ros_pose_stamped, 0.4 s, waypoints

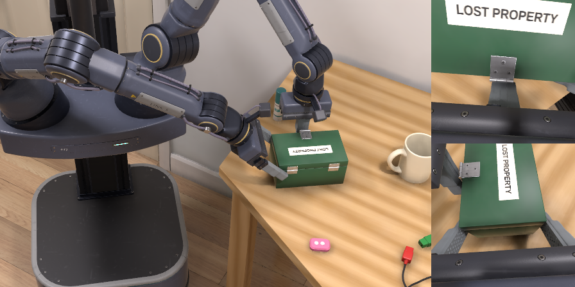R 344 411 854, 4 71 -70, 100 -5 0, 100. L 278 485 852, -1 0 -100, -6 -100 0, 0. Camera 1424 42 2069, -68 14 -72, 17 98 3
right_pose: {position: {x: 0.3442, y: 0.4113, z: 0.8535}, orientation: {x: -0.668, y: -0.637, z: -0.280, w: 0.264}}
right_gripper: {position: 0.0999}
left_pose: {position: {x: 0.2778, y: 0.4850, z: 0.8520}, orientation: {x: 1.000, y: -0.028, z: -0.003, w: 0.001}}
left_gripper: {position: 0.0000}

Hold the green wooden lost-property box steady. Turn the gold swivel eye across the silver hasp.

right_pose: {position: {x: 0.3441, y: 0.4114, z: 0.8555}, orientation: {x: -0.669, y: -0.637, z: -0.279, w: 0.264}}
right_gripper: {position: 0.1099}
left_pose: {position: {x: 0.2748, y: 0.4879, z: 0.8863}, orientation: {x: 1.000, y: -0.026, z: -0.002, w: -0.002}}
left_gripper: {position: 0.0429}
